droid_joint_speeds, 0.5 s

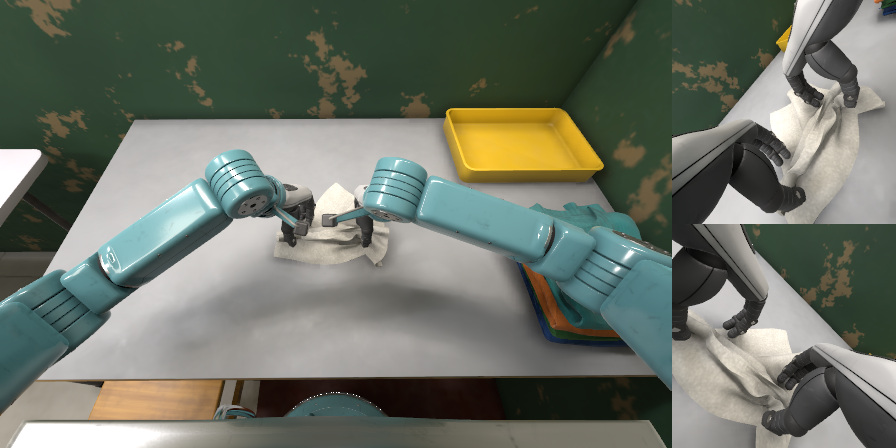R joints 58 23 -70 108 27 -91 69, 472 -55 37, -15 0 -99, 99 4 -14, 43, tips 15 18 124, 22 76 126, 4 76 125. L joints 45 25 -53 110 30 -85 39, 471 73 37, -15 0 -99, -93 35 14, 43, tips 15 -18 124, 21 -76 126, 4 -76 126. Torso joints 270. Base. Head 0 56. Camera 154 0 532, 56 0 -83, 0 -100 0

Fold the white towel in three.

[-0.35, -0.17, 0.41, -0.08, -0.24, -0.12, -0.37, 0.55, 0.000, 0.000, 0.000, 0.000, 0.000, 0.000, 0.000, 0.000, 0.000, -0.14, -0.12, 0.19, -0.08, -0.07, -0.06, -0.18, 0.55, 0.000, 0.000, 0.000, 0.000, 0.000, 0.000, 0.000, 0.000, 0.000, 0.070, 0.000, 0.000, 0.000, 0.00, 0.00]
